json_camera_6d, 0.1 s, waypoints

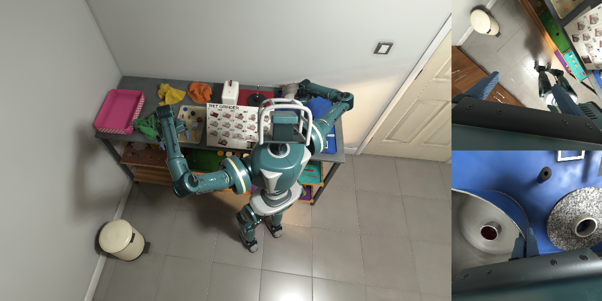R 501 -296 1893, 5 52 85, 1 85 -52, 2. L -235 -41 1281, 4 52 85, 88 -43 22, 110. Base. Camera 1578, -4 -52 -85
{"right": {"position": [0.501, -0.296, 1.893], "rotation": [0.999, -0.032, -0.035, 0.010, 0.851, -0.524], "gripper": 0.002}, "left": {"position": [-0.235, -0.041, 1.281], "rotation": [-0.479, -0.739, 0.474, 0.877, -0.427, 0.220], "gripper": 0.110}, "base": [0.000, 0.000, 0.000]}

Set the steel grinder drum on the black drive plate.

{"right": {"position": [0.499, -0.306, 1.878], "rotation": [0.999, -0.030, -0.024, 0.013, 0.846, -0.532], "gripper": 0.000}, "left": {"position": [-0.235, -0.040, 1.282], "rotation": [-0.479, -0.739, 0.474, 0.877, -0.427, 0.220], "gripper": 0.110}, "base": [0.001, 0.000, 0.000]}
